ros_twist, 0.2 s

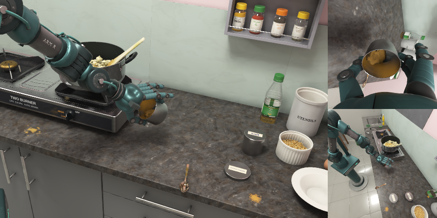R 643 207 150, 79 4 -61, 61 4 79, 77, tips 0 -52 144, 35 81 144, 12 44 144, -12 43 144, -35 81 144. Camera 235 -664 749, 39 75 -53, 90 -43 6

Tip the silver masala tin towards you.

twist: {linear: {x: 0.009, y: -0.007, z: -0.050}, angular: {x: -0.03, y: 0.66, z: 0.02}}
gripper: {position: 0.062}
thumb: {thumb_x: 0.000, thumb_y: 0.000, thumb_z: 0.000}
index: {index_x: 0.000, index_y: 0.000, index_z: 0.000}
middle: {middle_x: 0.000, middle_y: 0.000, middle_z: 0.000}
ring: {ring_x: 0.000, ring_y: 0.000, ring_z: 0.000}
little: {little_x: 0.000, little_y: 0.000, little_z: 0.000}
